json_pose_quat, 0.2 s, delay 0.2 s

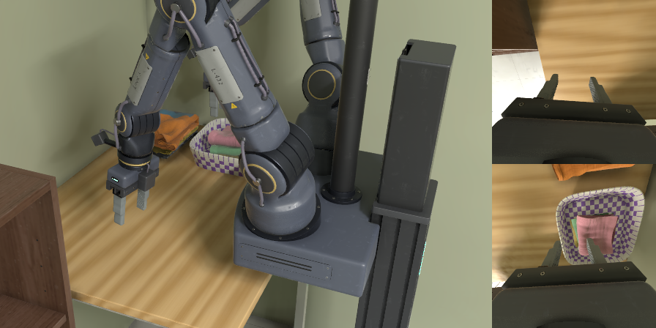R 393 -306 181, 1 1 -100, -1 -100 -1, 50. L 372 212 153, 14 0 -99, -17 -98 -2, 61. Base. Camera -229 1159 866, 30 -83 -48, -93 -36 3
{"right": {"position": [0.393, -0.306, 0.181], "rotation": [0.005, -1.000, 0.007, -0.003], "gripper": 0.050}, "left": {"position": [0.372, 0.212, 0.153], "rotation": [0.003, -0.994, 0.087, -0.068], "gripper": 0.061}, "base": [0.000, 0.000, 0.000]}

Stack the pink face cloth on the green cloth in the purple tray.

{"right": {"position": [0.403, -0.267, 0.198], "rotation": [0.012, -0.995, 0.087, -0.038], "gripper": 0.067}}
